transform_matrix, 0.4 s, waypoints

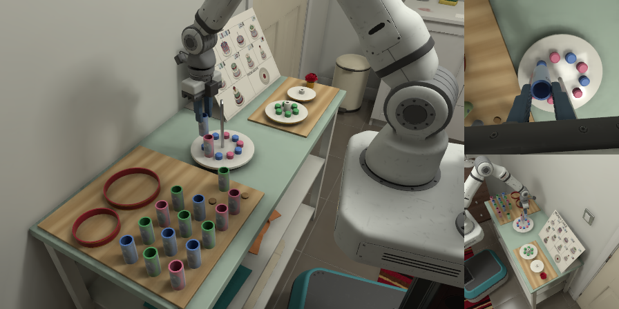R 591 -119 897, 0 1 -100, -36 -93 0, 27. Base. Camera 237 690 1447, 25 -75 -62, -95 -32 0
matrix: 0.933 -0.359 -0.001 0.591 -0.359 -0.933 0.005 -0.119 -0.003 -0.004 -1.000 0.897; gripper: 0.027
base: 0.000 0.000 0.000

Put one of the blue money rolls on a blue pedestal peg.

matrix: 0.933 -0.359 0.000 0.591 -0.359 -0.933 0.005 -0.119 -0.002 -0.005 -1.000 0.851; gripper: 0.024
